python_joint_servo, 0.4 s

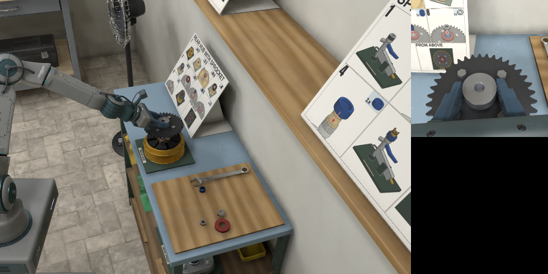R joints -93 45 -66 112 -51 -18 -92, 557 400 998, 76 34 -56, 42 -91 1, 45. Torso joints 483. Base. Camera 639 -905 2067, 5 75 -66, 100 -3 4
arm.servo_j([-1.620, 0.786, -1.150, 1.962, -0.882, -0.314, -1.609])
arm.gripper.move(0.045)
torso.move(0.483)
base.move(0.000, 0.000, 0.000)

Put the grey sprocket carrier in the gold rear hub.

arm.servo_j([-1.629, 0.923, -1.176, 1.986, -0.745, -0.412, -1.636])
arm.gripper.move(0.035)
